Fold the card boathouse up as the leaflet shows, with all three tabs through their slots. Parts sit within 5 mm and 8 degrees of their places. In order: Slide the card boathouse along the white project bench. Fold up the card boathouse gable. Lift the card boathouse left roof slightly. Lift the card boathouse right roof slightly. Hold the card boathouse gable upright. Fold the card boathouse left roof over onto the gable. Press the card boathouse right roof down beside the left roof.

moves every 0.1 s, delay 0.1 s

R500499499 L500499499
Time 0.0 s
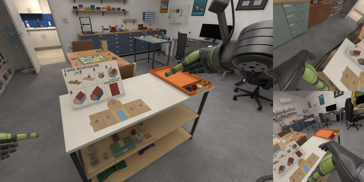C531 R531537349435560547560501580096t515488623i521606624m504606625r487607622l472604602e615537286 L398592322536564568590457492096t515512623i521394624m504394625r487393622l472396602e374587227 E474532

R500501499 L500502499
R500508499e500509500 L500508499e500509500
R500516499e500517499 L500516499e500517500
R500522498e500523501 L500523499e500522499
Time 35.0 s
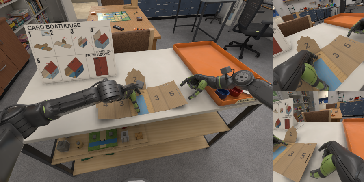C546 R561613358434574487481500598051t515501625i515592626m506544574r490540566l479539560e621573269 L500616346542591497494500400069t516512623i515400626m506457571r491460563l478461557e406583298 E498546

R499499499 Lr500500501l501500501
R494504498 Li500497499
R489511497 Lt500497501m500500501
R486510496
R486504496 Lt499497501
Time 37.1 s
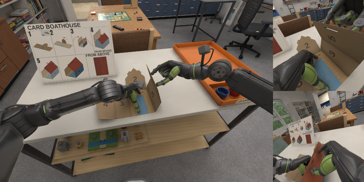C546 R514584349417553484480500598043t515507625i515587626m506544572r491540564l479539558e614571282 L500616346542591498494500400069t516512623i516400626m506457574r490460565l479461559e406583297 E498546

R507490500501500496500r500500502l500500501
R529479506502500491500t499500500i500499500e509480495
R537477514502500487500t500501500
R531482520501499486500i500497499
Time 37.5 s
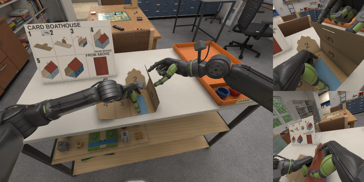C546 R520579351422561485481500598051t515502624i515592625m506544574r491540566l479539559e616565282 L500616346542591498494500400068t516512623i516400626m506457574r490460565l479461559e406583297 E498546

R511496528500498487500t500503497i499497497
R491511535500497488500t500505499i500496500r500500499
R480520538499497488500t500500499i500500499
R478521539499498489500t500502495i500496492
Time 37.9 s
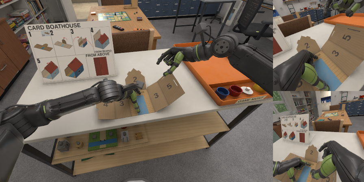C546 R523581364436574482478504597045t515506623i515588624m506544574r491540566l479539559e605564294 L500616346542591497494500400069t516512623i516400626m506457574r490460565l479461559e406583297 E498546

R478521538500498489500t500503493i500497492
R478522538500498489500t500503493i500497492r499500501 L500503498
R478522535499498489500t500505491i500496493e454493527
R479522530499498490500t500504498i500497499r500501500e454494523
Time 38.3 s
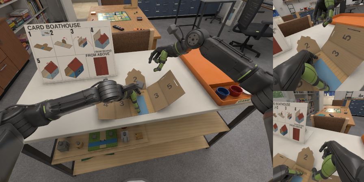C546 R515591381449583478475510596039t515509616i515583615m506544574r490540566l479539559e586562307 L500616346542591498494500400069t516512623i516400626m506457574r490460565l479461559e406583297 E498546

R480523515500499491500t500501498i500499497e466499515
R481524499500499493500t500503499i500498500e482503506
R486521490500499495500t500508497i501492497m500500498r500500498l500500499
R490516489499500497500t501504494i501496496m500499500r500499500l501500500
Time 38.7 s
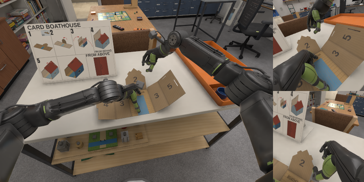C546 R508601385460588476474515595033t515514612i515580612m506544574r490541566l479539559e577563311 L500616346542590498494500400068t516512623i516400626m506457574r490460565l479461559e406583297 E498546

R495509492499500498500m500500501l500500501
Rt500498499i499504500m500500501r500500501l500500501
Rt500500499i500501499
hold
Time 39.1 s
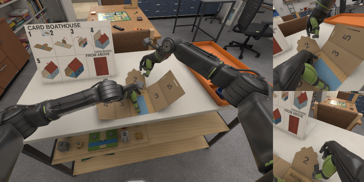C546 R506605383463589475474516595028t516517607i516577608m506544574r490540566l479539560e577564311 L500616346542590497494500400068t516512623i516400626m506457574r490460565l479461559e406583297 E498546

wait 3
R501500500
hold
R500499499
hold
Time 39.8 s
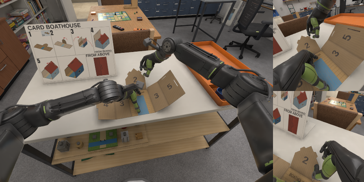C546 R506605383462589475474516595028t516517607i516576607m506544574r490540566l479539560e577564311 L500616346542590497494500400068t516512623i516400626m506457574r490460565l479461559e406583297 E498546

hold
R498501497t500501500i500499500
R496503495t500503500
R493506493t500504499i500497499m500500499l500500499
R492505491501500500500t501504500i501496500m500501500
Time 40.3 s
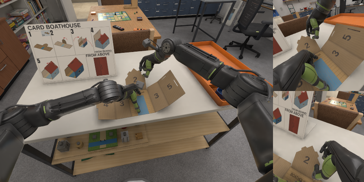C546 R505606382463589475474516595026t516519607i516576607m506544574r490540566l479539560e577565311 L500616346542590497494500400068t516512623i516400626m506457574r490460565l479461559e406583297 E498546

R495499488502500500500t501503500i501495501m500500501
R499492487502501500500i500496501m500500501
R501488487503502501500i500496500l500500501
R502487488503502501500t500501500i501495500
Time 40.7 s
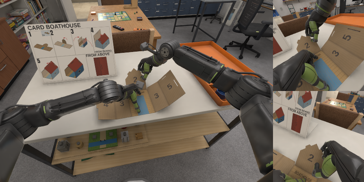C546 R503605377462590477475514596019t517523607i517570608m506544575r490540566l478539559e582565309 L500616346542590497494500400068t516512623i516400626m506457574r490460565l479461559e406583297 E498546

R502489488503501501500t500503500
R502491488503501501500t500504500i500495500
R502493489503502500500t500504500i500496500
R501494489504502500500t500506500i500495500
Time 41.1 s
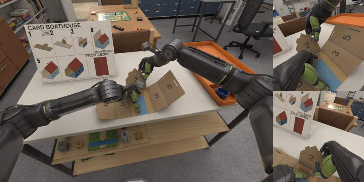C546 R503601372460590483477508597013t517526607i517565608m506544575r490540566l478539560e587564307 L500616346542590497494500400068t516512623i516400626m506457574r490460565l479461559e406583297 E498546

R501496490504501501500t501503500
R502497490503501501500t501508500i501494500
R502498491502502501500t500501499i501496498m500500499l501500499
R501499492502501501500t500506497i501492496m500500497r500500497l501500497e508497496
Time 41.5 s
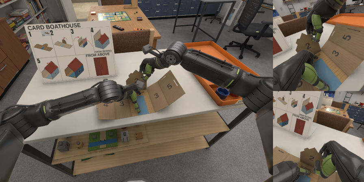C546 R504600368459591489479503598004t518533607i518560608m506544575r490540566l478539560e591564305 L500616346542590497494500400068t516512623i516400626m506457574r490460565l479461559e406583297 E498546

R501499494502501500500t501509494i502488493e506498497
R502499496502501500500t502512494i503487493m500500497r500500497l501500497
R501499497t501508496i501492496m500500497r500500497l501500497
Rt500505499i501494499m500500497
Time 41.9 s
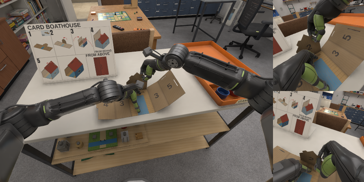C546 R504599366458591492481500598000t518538603i520552604m506544571r490540563l479539557e593564303 L500616346542590497494500400068t516512623i516400626m506457574r490460565l479461559e406583297 E498546

Rt500503499i500496499m500500497r500500497l500500498
Rt501504498i501496498m500500497r500500497l500500498
Rt501509495i502492495m500500497
Rt501510494i502491494m500500497r499501498l500501498
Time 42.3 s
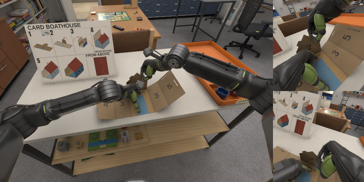C546 R505599366458591492481500598000t518538604i520551605m506544567r491540559l479539554e593564303 L500616346542590497494500400068t516512623i516400626m506457574r490460565l479461559e406583297 E498546

Rt501513494i502488494m500500497
Rr499501498
R500501499m500501498r500501499l500501499
R499503499t501513492i502488492 L500501498
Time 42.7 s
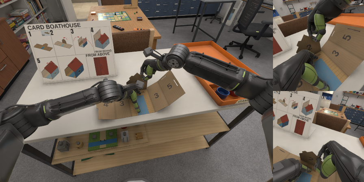C546 R505599366458591492481500598000t518538605i520551606m507544564r490541557l479540552e593563304 L500616346542591497494500400068t516512623i516400626m506457574r490460565l479461559e406583297 E498546

Rr500502499l500501499 L501493498
L499482497t499495501i499499499m500500501r500500501
L488473496501498498500t500497501
L473472494501496496500t500497501i500499500
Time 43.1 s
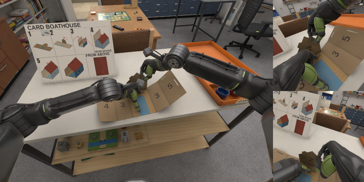C546 R504599366458590492481500598000t518538605i520551606m507545563r490543556l478541551e593564303 L500611345543590498494500400064t515508624i515402626m506457574r490460566l479461559e404581297 E498546

L461479493501495494500t500494501i500501500m500500499r500500499e463490478
L454487493500494492500t500496500i500499499m500499500r501500500e457491469
L451491493500494492500i500501499
L451492493500494493500t500495501i500505501m500500499r500500499
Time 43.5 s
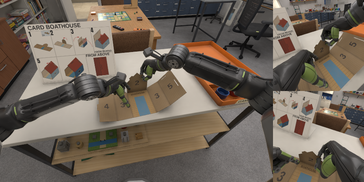C546 R505599366458591492481500598000t518538605i520551606m507545563r490543556l478541551e593564303 L483603343551586503503501400058t515503625i515403626m506456574r490460566l479461559e387577285 E498546

L451494493500494493500t500499500i500502500m500501500r499500500
L451497493500494492500t500494501i500506501m500501499r499500499
L452500492501494492500t500500499i500500499m500500501r500500501
L453504492501494493500t500500499i500501499
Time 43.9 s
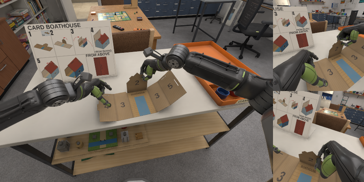C546 R505599366458591492481500598000t518538605i520551606m507545563r490543556l478541551e593564304 L462601341560579508512501401052t515499625i515408626m506457574r490460565l479461559e372572265 E498546

L461514494500495494500t500500499
L471522496500496496500t500496500i500505500m500500499r500500499
L484524497500498498500t500490501i500511501m500500497r500500497l500500497
L494520499t499500500i500499500m499500500r500500501l500500501
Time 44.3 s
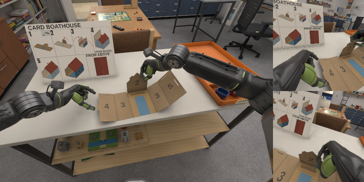C546 R505599367458591492481500598000t518538605i520551606m507545563r490543556l478541551e593564304 L446608339565575513519500402049t515497625i515410626m506456574r490460565l479461559e367568253 E498546

L500511500m500500501r500500501l500500501
L501503499t500505499
hold
L501499499
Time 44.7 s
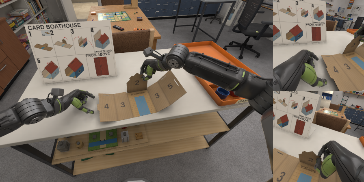C546 R505599367458591492481500598000t518538605i520551606m507545563r490543556l478541551e593564304 L446613339566574513519500402050t515498624i515408625m506456574r490460566l479461559e367569253 E498546

R500503498 L502500499500499500500
R500503497 L507505494500497500500
R501504496 L513510490500496500500e503509502
L516507494500497500500e503509506
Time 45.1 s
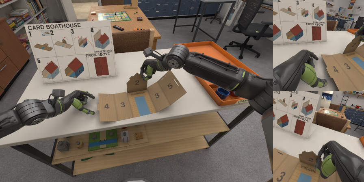C546 R505599366458591492481500598000t518538605i520551606m507545563r490543556l478541551e594564303 L448614337565574515522500402051t515498624i515408625m506456574r490460566l479461559e368571253 E498546

L515501500
L514499502
L513498503
L508491502501500498500
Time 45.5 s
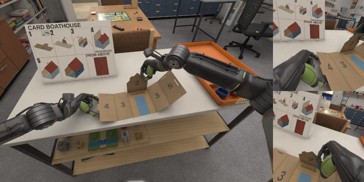C546 R505599366458591492481500598000t518538605i520551606m507545563r490543556l478541551e594564303 L454616337565574516524500403051t515498624i515408625m506456574r490460566l479461559e370575257 E498546

L505481501501500495500
L509470501502500491500
Rt501512493 L516462503503500488500
L523461505503500488500
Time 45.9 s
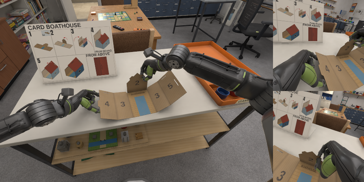C546 R505599366458591492481500598000t518538605i520551606m507545563r490543556l478541551e594564303 L458606338572567518524500403051t515498624i515408625m506456574r490460566l479461559e370574258 E498546

L529464507503500489500
L534470508503500491500
L538475509502500494500
L542481510501500497500e528516539
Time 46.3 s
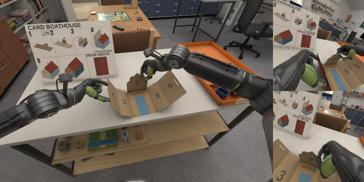C546 R505599366458591492481500598000t518538605i520551606m507545563r490543556l478541551e594564304 L471591342581555520524500403051t515498624i515408625m506456574r490460566l479461559e377580269 E498546

L543487510501500498500e532514539
L537492508
L527496506500500500500
L514498503
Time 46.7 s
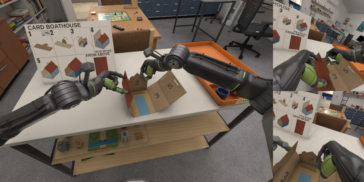C546 R505599366458590492481500598000t518538605i520551606m507545563r490543556l478541551e593564303 L488586345583553520524500403051t515498624i515408625m506456574r490460566l479461559e389585282 E498546

L504499500
R500504498
hold
hold
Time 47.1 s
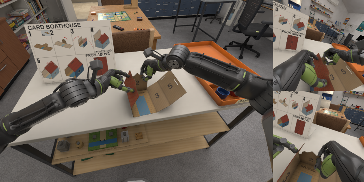C546 R505599366458591492481500598000t518538605i520551606m507545563r490543556l478541551e594564303 L490586346582553520524500403051t515498624i515408625m506456574r490460566l479461559e390586283 E498546

hold
hold
L499500499
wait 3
L503500499
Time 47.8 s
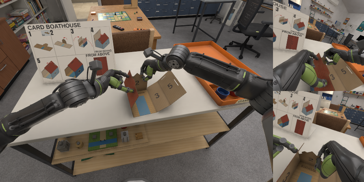C546 R505599366458591492481500598000t518538605i520551606m507545563r490543556l478541551e594564303 L489586346582553520524500403051t515498624i515408625m506456574r490460566l479461559e389586283 E498546

L505500500500500501500
L507501501
L508501501500500502500
L509502501
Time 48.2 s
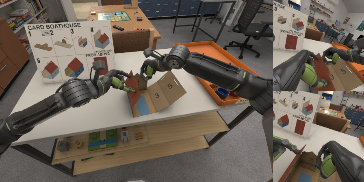C546 R505599366458591492481500598000t518538605i520551606m507545563r490543556l478541551e594564303 L492587346581555520524500403051t515498624i515408625m506456574r490460566l479461559e392587285 E498546

L509502502500500502500
L509502502499500502500
L509501502
L508501501500500501500
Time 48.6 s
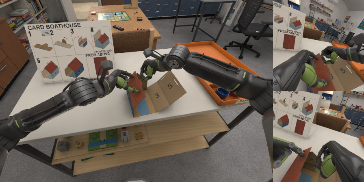C546 R505599366458591492481500598000t518538605i520551606m507545563r490543556l478541551e594564303 L496588347580556519524500403051t515499624i515408625m506456574r490460566l479461559e396587288 E498546

L505501500
L503500500
hold
Rt501512494i502487491
hold
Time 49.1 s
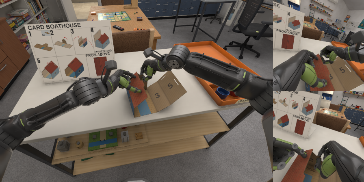C546 R505599366458591492481500598000t518538605i520551606m507545563r490543556l478541551e594564303 L497589348580557520524500403051t515499624i515408625m506456574r490460566l479461559e397588289 E498546

Rt501509496i502490493
Rt500503499i500496498
R500503499t500499500i500501500 L500499499
R500502499t500497500i500503500
R500499499t500499500i500501500
R503490500t500497501i500503500
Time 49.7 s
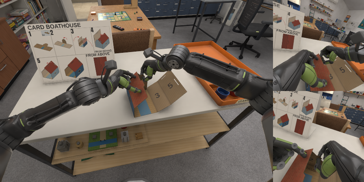C546 R505600366459591491481500598000t518536605i520553606m507545563r490543556l478541551e593564303 L497589347580557520524500403051t515499624i515408625m506456574r490460566l479461559e397588288 E498546

R506484500t500493501i499509501m500499504r500498502l500499502
R510482500500500501500t500494502i499510501m500499506r500499504l501498505
R515482500500499502500t500496501i499508501m500500506l500499504
R529482500499498505500t500497501i499506501m500500506r500499506
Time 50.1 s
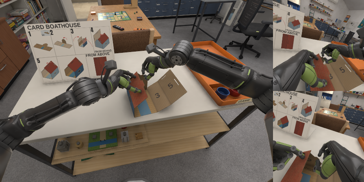C546 R508594366458590491481500598007t518530606i519562607m507544567r490541559l478540554e596561302 L497589347580557520524500403051t515499624i515408625m506456574r490460566l479461559e397588288 E498546

R542483499498497509500t499495500i498507501m500500505l500500502
R550483498497497511500t499495500i499505500m500500504r500499505e532499473
R551483498497497512500t499495500i499505500r500500502
R549487498498497512500t499496500r500500502l500500502 L500499499
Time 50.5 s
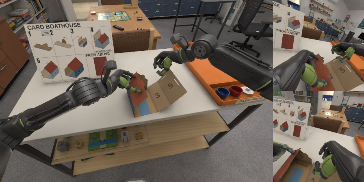C546 R526586366447584487477501597016t517525606i517569608m507544573r490540565l478540557e609561291 L497588347580557519524500403051t515499624i515408625m506456574r490460566l479461559e397588288 E498546

R545496497497498512500t499495500i499505500
R537508496497499513500
R530519494497499513500t500496500i500505500l501500501
R525526493496499513500t500496500i500504500
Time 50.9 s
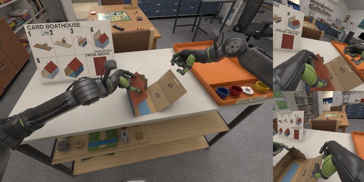C546 R544587364432571483475500597024t516520606i516574608m507544574r490540566l478540558e616566281 L497588347580557519524500403051t515499624i515408625m506456574r490460566l479461559e397588289 E498546

R521528492496499513500t499495501i499505501
R511525491497500511500t499496502i499503502l500499501
R501519490498500508500t499496504i499504505
R491513488499500505500t499496504i499503504e502506493
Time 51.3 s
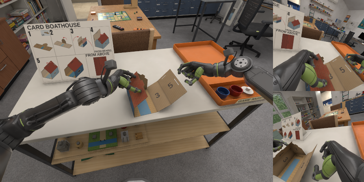C546 R551598361421557479475500597032t515515608i516579609m507544574r490540566l479539559e617573275 L497588347580557520524500403051t515499624i515408625m506456574r490460566l479461559e397588289 E498546

R483508488499500503500i500503504e502502495
R475495488499500502500t500498503e501498499
R469483488
R462474487
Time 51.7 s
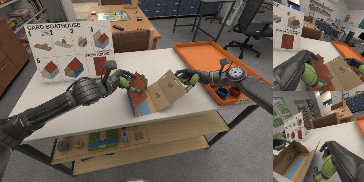C546 R542599356418553478475500597037t515511612i515583614m507544574r490540566l478539560e618573274 L497589347580557520524500403051t515499624i515408625m506456574r490460566l479461559e397588288 E498546

R457472487
R453478486
R452485486
R459492488
